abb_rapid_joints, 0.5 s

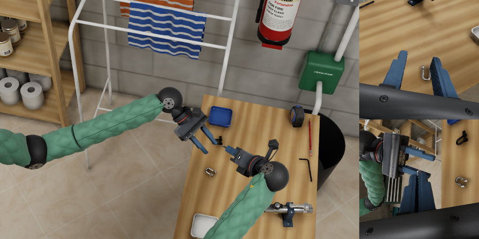R joints 42 19 -18 77 -93 90 -16, 916 -142 206, 0 88 -48, 67 -36 -66, 2. L joints 33 5 -20 85 56 -74 119, 906 -54 125, 29 -78 -56, -95 -19 -23, 36. Torso joints 777. Camera 183 -776 1619, 38 47 -80, 83 -56 6
T_ROB_R: MoveAbsJ [42.1,19.4,-17.7,77.2,-92.8,90.2,-15.8], vmax, fine, tool0;
T_ROB_R: g_MoveTo 1.8;
T_ROB_L: MoveAbsJ [33.2,4.6,-20.2,85.0,55.9,-73.7,118.9], vmax, fine, tool0;
T_ROB_L: g_MoveTo 35.8;
Set_torso [777.2];

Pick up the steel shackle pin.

T_ROB_R: MoveAbsJ [43.8,22.0,-20.9,79.7,-96.0,91.1,-30.0], vmax, fine, tool0;
T_ROB_R: g_MoveTo 0.3;
T_ROB_L: MoveAbsJ [33.8,4.1,-22.1,82.0,52.7,-77.3,127.9], vmax, fine, tool0;
